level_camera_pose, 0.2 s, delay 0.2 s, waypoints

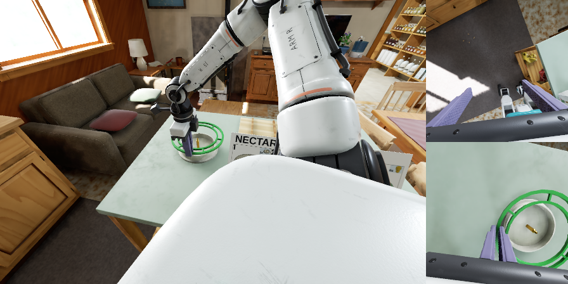R -93 439 463, 1 100 7, 21 -7 98, 8. L -431 118 -56, 0 100 0, 47 0 88, 128. Base. Head -62 40. Camera 526, 0 64 77, 100 0 0
R477610366501600507521493598008 L392529236500600500547500588128 B500500500 E500500

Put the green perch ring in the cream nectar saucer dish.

R477620366501600507521493598000
